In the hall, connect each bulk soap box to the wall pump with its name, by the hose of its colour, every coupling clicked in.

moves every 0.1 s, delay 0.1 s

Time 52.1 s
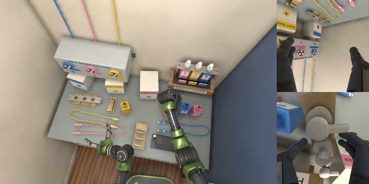C567 R557808357498599511403501476073t500454645i512545646m488544646e562754263 L441779302450547573417500444126t500575645i512426647m488426647e469788193

R501482498
R501479498
R501476499
R500474499
R500474499
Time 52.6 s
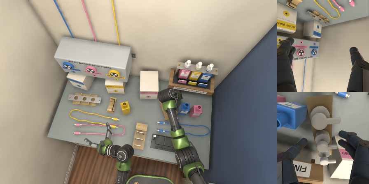C567 R557800357498599511403501476073t500454645i512545646m488544646e562753263 L441779302450547573417500444126t500575645i512426647m488426647e469788193

R500475499
R500478499
R501485499
hold
hold
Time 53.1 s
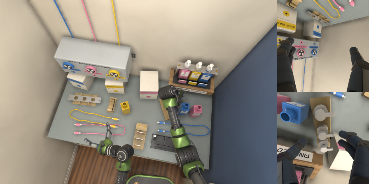C567 R557790357498599511403501476073t500454645i512545646m488544646e562752264 L441779302450547573417500444126t500575645i512426647m488426647e469788193

hold
Rm500501501
Rt500495502i500505502m500505502
Rt500486502i500514502m500514502
Rt500480502i500521501m500522501
Rt500479500i500522499m500523499
Rt500483498i500517498m500516498
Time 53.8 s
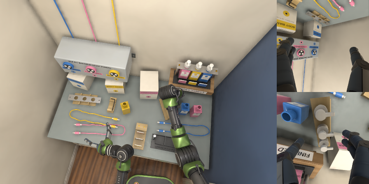C567 R557790357498599511403501476099t500442647i512557648m488558649e562752264 L441779302450547573417500444126t500575645i512426647m488426647e469788193

hold
hold
hold
R508496498501499501500t500504500i500496500m500496500 L505500500498503500500t500496500i500504500m500504500
R517491497t500512500i500488500m500488500 L510502503494506500500t500488500i500512500m500512500
